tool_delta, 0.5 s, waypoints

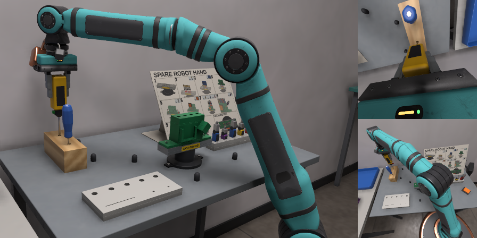R -365 261 1071, 0 100 0, -80 0 -61, 42. Camera 474, 2 29 96, 100 -7 0

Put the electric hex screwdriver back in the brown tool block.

R500500542500500500490
